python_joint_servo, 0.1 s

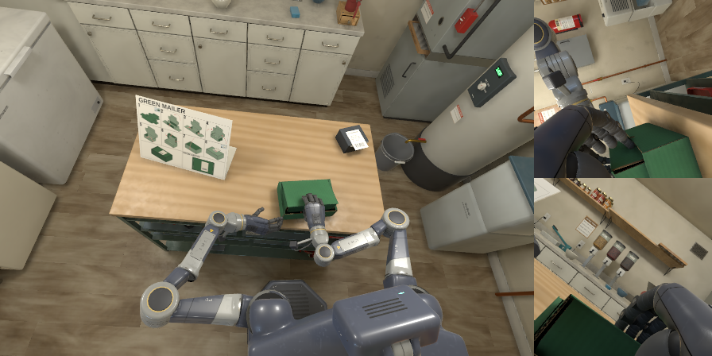R joints 10 78 -101 116 -5 -103 96, 483 29 996, 69 4 -72, 72 6 69, 44, tips 15 11 125, 21 69 125, 4 69 125, -13 68 122, -28 66 110. L joints 79 103 -109 105 -4 55 6, 428 178 992, 67 -58 -47, 65 76 0, 70, tips 15 -4 125, 21 -89 125, 4 -89 125, -12 -89 122, -27 -92 108. Torso joints 521. Base. Camera 108 287 1972, 45 -9 -89, -3 -100 9
right.servo_j([0.180, 1.369, -1.760, 2.029, -0.085, -1.793, 1.671])
right.gripper.move(0.044)
right.move_thumb(0.015, 0.011, 0.125)
right.move_index(0.021, 0.069, 0.125)
right.move_middle(0.004, 0.069, 0.125)
right.move_ring(-0.013, 0.068, 0.122)
right.move_little(-0.028, 0.066, 0.110)
left.servo_j([1.386, 1.795, -1.900, 1.829, -0.072, 0.960, 0.109])
left.gripper.move(0.070)
left.move_thumb(0.015, -0.004, 0.125)
left.move_index(0.021, -0.089, 0.125)
left.move_middle(0.004, -0.089, 0.125)
left.move_ring(-0.012, -0.089, 0.122)
left.move_little(-0.027, -0.092, 0.108)
torso.move(0.521)
base.move(0.000, 0.000, 0.000)

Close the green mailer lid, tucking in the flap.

right.servo_j([0.198, 1.373, -1.699, 2.041, 0.003, -1.760, 1.626])
right.gripper.move(0.029)
right.move_thumb(0.015, 0.014, 0.124)
right.move_index(0.021, 0.068, 0.125)
right.move_middle(0.004, 0.068, 0.125)
right.move_ring(-0.012, 0.067, 0.121)
right.move_little(-0.028, 0.066, 0.109)
left.move_thumb(0.016, -0.004, 0.125)
left.move_index(0.021, -0.089, 0.126)
left.move_little(-0.027, -0.091, 0.108)
